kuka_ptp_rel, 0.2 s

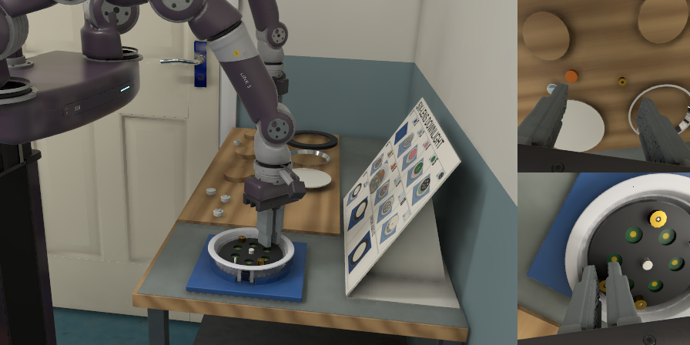R joints -23 57 29 63 0 30 -121, 486 -10 50, 0 0 -100, -59 -80 0, 12. L joints 42 43 13 102 2 21 -54, 355 450 141, 1 -1 -100, 18 98 -1, 72. Torso joints 807. Base. Camera 718 -951 553, -25 90 -36, 96 28 4

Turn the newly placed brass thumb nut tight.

R: PTP_REL {A1 0.18, A2 -0.69, A3 0.54, A4 0.84, A5 0.11, A6 -0.70, A7 23.83}
R: GRIP(7.3)
